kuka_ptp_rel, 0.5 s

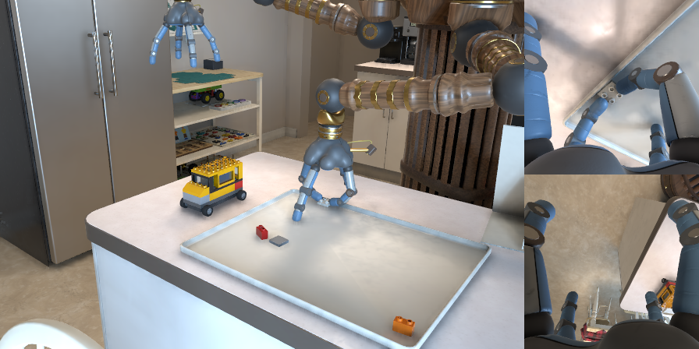R joints 50 107 -84 82 106 -98 -56, 752 -350 1233, 0 0 -100, 0 100 0, 195, tips 0 -110 179, 109 0 179, 0 109 179, -109 0 179. L joints 63 86 -103 126 78 -81 3, 538 271 926, 1 0 -100, -47 88 0, 25, tips 0 22 162, 129 0 171, 0 -22 163, -126 0 172. Torso joints 340. Base. Camera 1128 1309 1439, -35 -87 -35, -93 37 1

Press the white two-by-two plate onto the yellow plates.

R: PTP_REL {A1 0.06, A2 -0.13, A3 -0.09, A4 0.17, A5 -0.10, A6 0.15, A7 0.07}
L: PTP_REL {A1 0.06, A2 0.57, A3 0.78, A4 0.32, A5 0.89, A6 -0.34, A7 0.07}
L: GRIP(10.6)
L: SET_ring({ring_x 4.5, ring_y 0.0, ring_z 1.9})
SET_torso({t1 2.3})
